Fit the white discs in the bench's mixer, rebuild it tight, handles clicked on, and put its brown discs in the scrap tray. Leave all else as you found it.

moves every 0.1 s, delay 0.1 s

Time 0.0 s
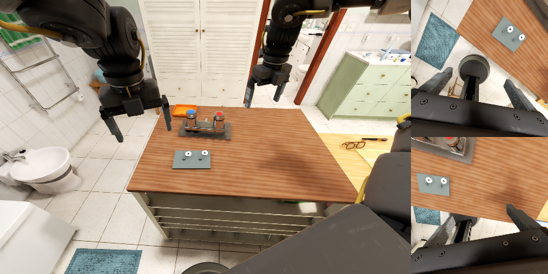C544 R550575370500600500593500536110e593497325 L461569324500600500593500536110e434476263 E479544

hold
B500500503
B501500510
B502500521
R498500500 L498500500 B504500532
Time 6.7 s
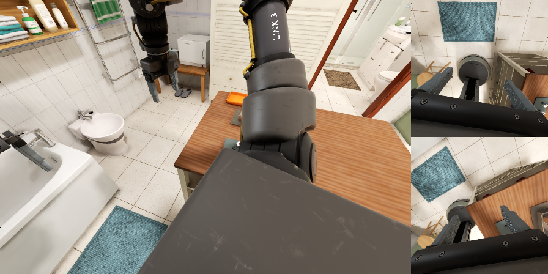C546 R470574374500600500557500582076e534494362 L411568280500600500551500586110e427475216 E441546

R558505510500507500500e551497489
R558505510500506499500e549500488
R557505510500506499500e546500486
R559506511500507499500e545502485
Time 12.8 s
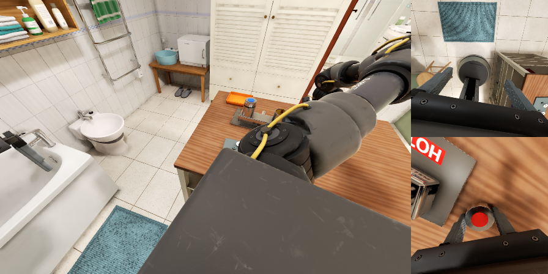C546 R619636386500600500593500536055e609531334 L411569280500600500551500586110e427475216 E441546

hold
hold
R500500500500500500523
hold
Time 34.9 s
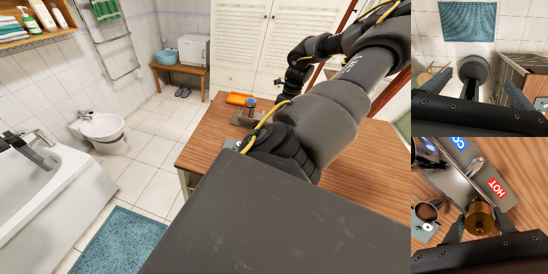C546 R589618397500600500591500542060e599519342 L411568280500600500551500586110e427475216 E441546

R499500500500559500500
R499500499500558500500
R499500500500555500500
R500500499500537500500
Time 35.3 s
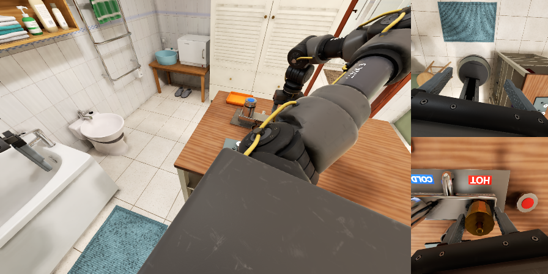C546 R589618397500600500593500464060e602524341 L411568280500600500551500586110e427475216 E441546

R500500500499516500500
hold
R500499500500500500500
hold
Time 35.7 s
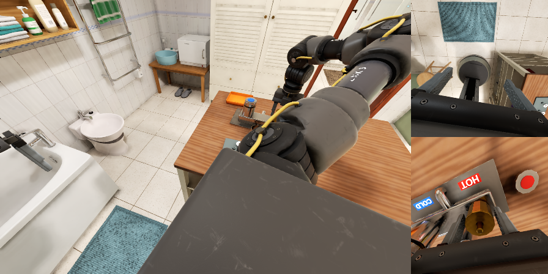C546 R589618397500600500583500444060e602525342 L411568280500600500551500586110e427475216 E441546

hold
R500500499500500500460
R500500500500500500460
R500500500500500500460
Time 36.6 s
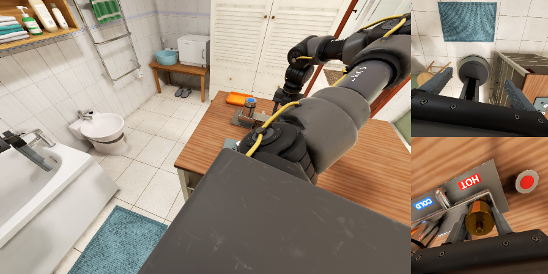C546 R589618397500600500583500444051e602525341 L411568280500600500551500586110e427475216 E441546

R500500500500447500500
R500500500500440500500
R500500500500439500500
R500500500500438500500
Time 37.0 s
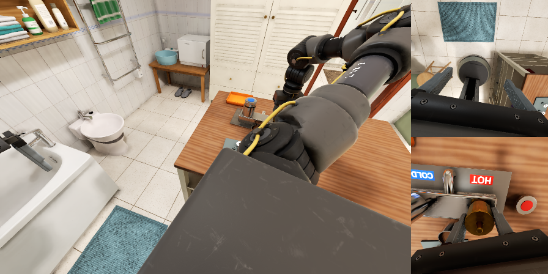C546 R589618397500600500599500510051e599520342 L411568280500600500551500586110e427475216 E441546

R500500500500438500500
R500500500500439500500
R500500500500438500500
R500500500500438500500
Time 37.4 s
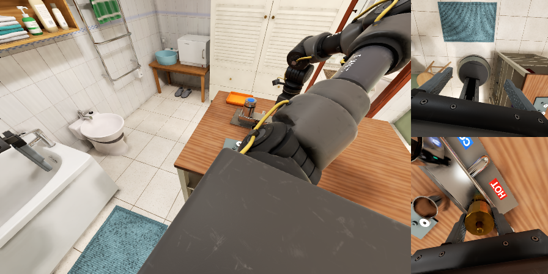C546 R589618397500600500559500581051e595515344 L411568280500600500551500586110e427475216 E441546

R500500500500438500500
R500500500500439500500
R500500500500439500500
R500500500500439500500
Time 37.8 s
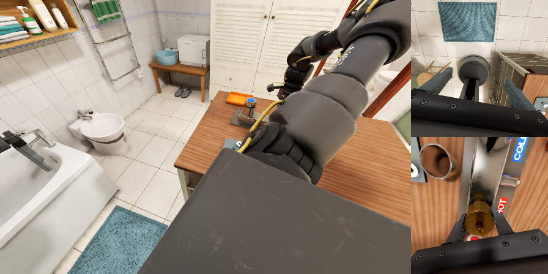C546 R589618397500600500469500595051e590510345 L411568280500600500551500586110e427475216 E441546

R500500500500438500500
R500500500500438500500
R500500500500439500500
R500500500500439500500
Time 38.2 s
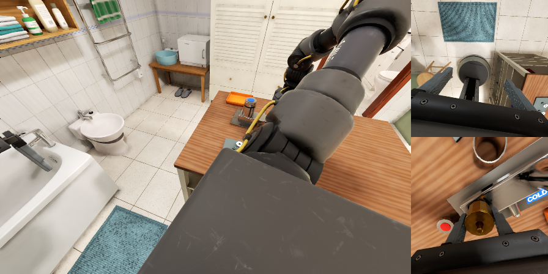C546 R589618397500600500413500550051e585505348 L411568280500600500551500586110e427475216 E441546

R500500500500439500500
R500500500500439500500
R500500500500438500500
R500500500500438500500
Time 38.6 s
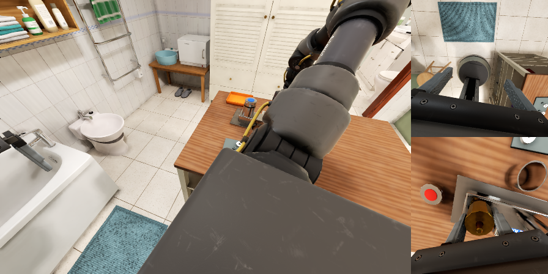C546 R589618397500600500405500470051e579502350 L411568280500600500551500586110e427475216 E441546

R500500500500439500500
R500500500500438500500e486496507
R500500500500438500500
R500500500500438500500
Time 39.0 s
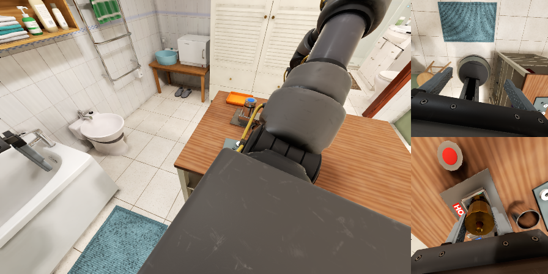C546 R589617397500600500459500409051e573501353 L411568280500600500551500586110e427475216 E441546

R500500500500451500500
R500500500500474500500
R500500500500491500500
hold
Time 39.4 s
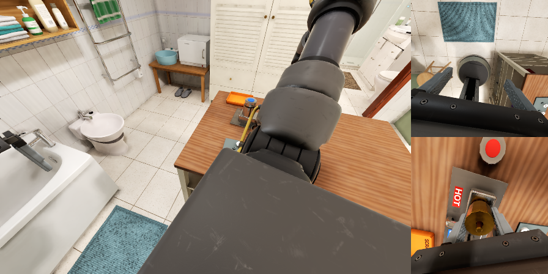C546 R589617397500600500512500401051e569500355 L411568280500600500551500586110e427475216 E441546

hold
R500500500500501500510
R500500500500501500509
hold
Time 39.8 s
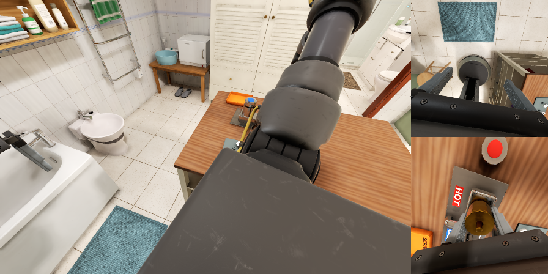C546 R589617397500600500513500401059e569500355 L411568280500600500551500586110e427475216 E441546

hold
R500500499500503500500
R500500499500522500500
R500500499500544500500
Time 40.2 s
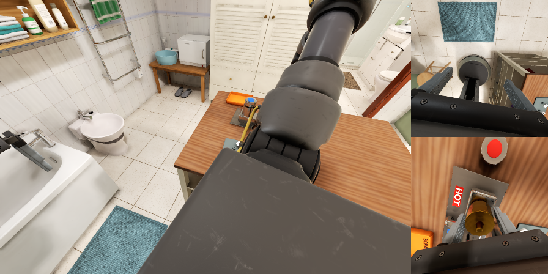C546 R589618397500600500509500400060e570500355 L411568280500600500551500586110e427475216 E441546

R500500500500557500500
R500499500500559500500
R500499500500560500500
R500499500500561500500
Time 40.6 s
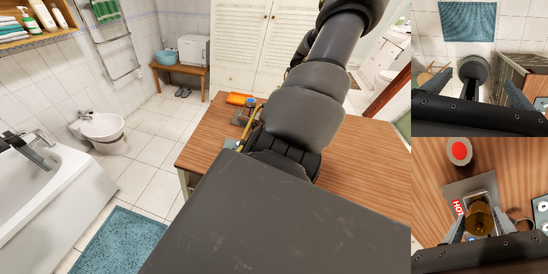C546 R589617397500600500439500421060e576501351 L411568280500600500551500586110e427475216 E441546

R500500500500560499500
R500500500500560499500
R500500500500559500500
R500500500500559500500
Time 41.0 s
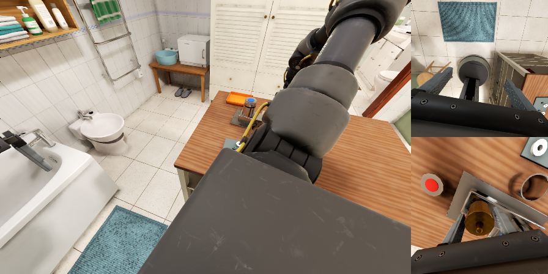C546 R589617397500600500400500491060e582504349 L411568280500600500551500586110e427475216 E441546

R500500499500560500500
R500500499500559500500
R500500500500560500500
R500500500500560500500
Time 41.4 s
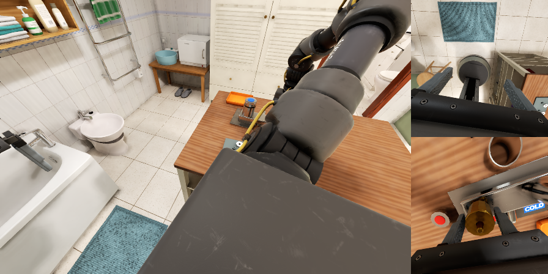C546 R589618397500600500425500566060e588508346 L411568280500600500551500586110e427475216 E441546

R499500500500560500500
R500499500500560500500
R500499500500560500500
R500500500500556500500
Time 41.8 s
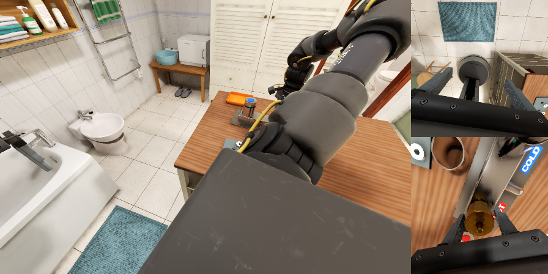C546 R589617397500600500496500600060e593512344 L411568280500600500551500586110e427475216 E441546

R499500499499537500500
R500500500499516500500
hold
hold
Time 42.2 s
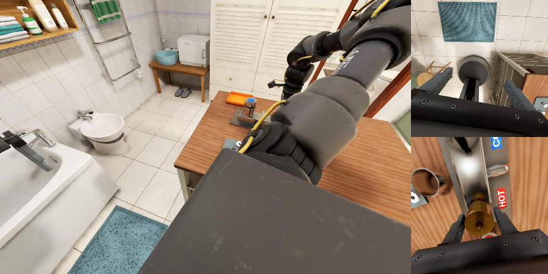C546 R589618397500600500539500592060e595514344 L411568280500600500551500586110e427475216 E441546

hold
R500500499501500500460
R500500499501500500460
R500499500500500500460
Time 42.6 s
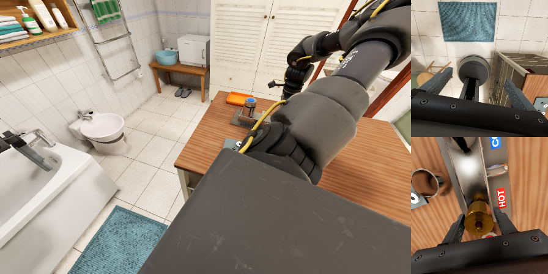C546 R589618397500600500539500592053e595514343 L411568280500600500551500586110e427475216 E441546

R500499500500500500490
R500499500500488500490
R499499500500466500490
R499499500500448500500
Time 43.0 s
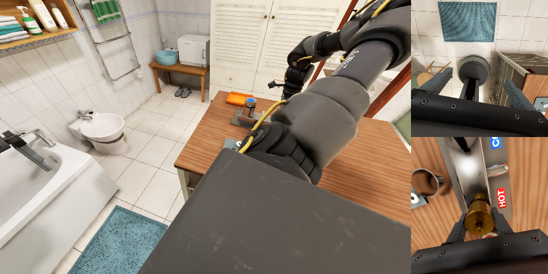C546 R589618397500600500530500595050e594513344 L411568280500600500551500586110e427475216 E441546

R499499500500441500500
R500499500500441500500
R500499499500441500500
R500499499500441500500
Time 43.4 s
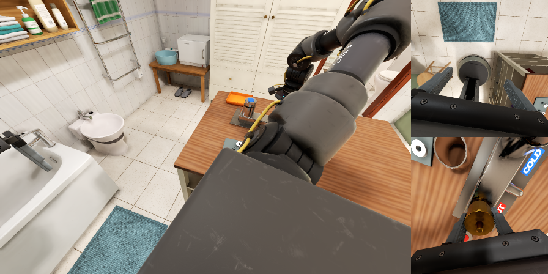C546 R589618397500600500454500589050e589508346 L411568280500600500551500586110e427475216 E441546

R500499499500440500500
R500499499500440500500
R500499499500440500500
R500499499500440500500
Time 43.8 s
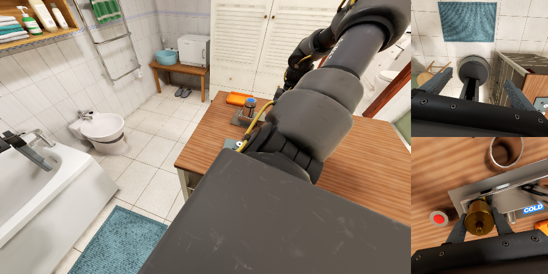C546 R589617397500600500404500528050e583505348 L411568280500600500551500586110e427475216 E441546

R500499499500441500500
R500499499500441500500
R500499499500441500500
R500499499500441500500
